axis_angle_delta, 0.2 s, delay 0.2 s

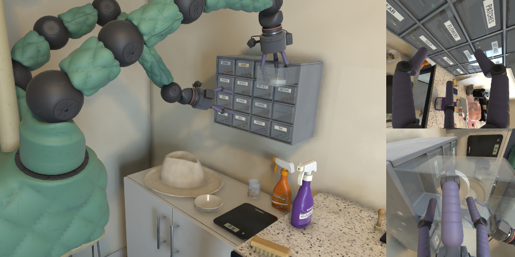R 761 -265 586, 31 0 -95, -83 -50 -27, 67. L 726 -82 456, 92 -32 -24, 23 -8 97, 82. Camera -207 -887 722, 65 70 -29, 74 -68 2

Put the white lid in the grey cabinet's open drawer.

right position: -0.3 0.0 1.0; gripper: 7.5
left position: 0.0 0.0 0.0
